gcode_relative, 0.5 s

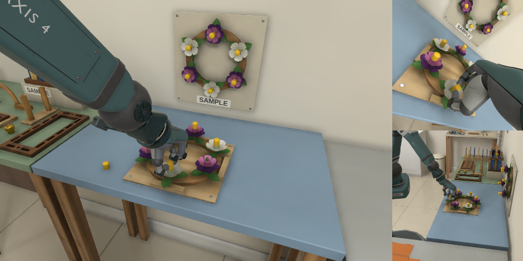R 425 -246 44, 0 0 -100, 81 -59 0, 8, tips 18 30 106, 18 61 108, 6 44 64. Base. Camera -1 -280 407, 85 -4 -52, -4 -100 2

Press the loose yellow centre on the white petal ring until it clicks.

G91 G1 X1.7 Y-0.3 Z15.9 A0.0 B0.0 C0.0 S6.8
M100 (thumb) -0.1 1.0 -0.7
M100 (index) 0.0 1.1 0.0
M100 (middle) 0.0 -1.1 9.4
